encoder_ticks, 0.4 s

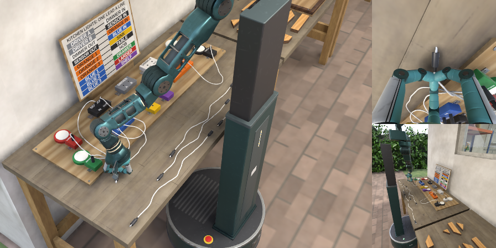R joints -72 42 34 25 -93 67, 206 449 11, 19 -9 -98, 98 10 18, 0, tips 0 -5 135, 6 4 136, -5 3 135. Torso joints 793. Base. Camera -612 1171 1346, 40 -58 -71, -82 -57 1
1226,2526,2434,2333,988,2810,0,0,-5,135,6,4,136,-5,3,135,793,0,0,2048

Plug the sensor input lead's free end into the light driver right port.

1226,2511,2480,2334,960,2822,29,0,16,113,-23,-13,100,23,-13,100,793,0,0,2048
